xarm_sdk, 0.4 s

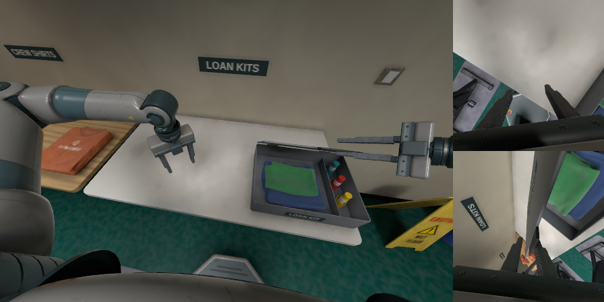R 490 -309 379, 48 69 -54, -77 4 -64, 29. L 450 222 257, 8 6 -100, 61 -79 0, 80. Base. Head 7 49. Camera 132 8 726, 65 8 -75, 12 -99 0
right.set_servo_cartesian([490.0, -309.3, 378.7, -129.9, 33.4, -59.4])
right.set_gripper_position(194)
left.set_servo_cartesian([450.4, 222.5, 257.3, -179.9, -5.7, 37.7])
left.set_gripper_position(530)
base.move(0.0, 0.0, 0.0)
head.move(6.9, 48.8)

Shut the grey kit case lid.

right.set_servo_cartesian([466.2, -307.9, 356.9, -128.9, 31.5, -59.4])
right.set_gripper_position(192)
left.set_servo_cartesian([450.3, 222.6, 257.3, -180.0, -5.7, 37.7])
head.move(6.9, 48.7)
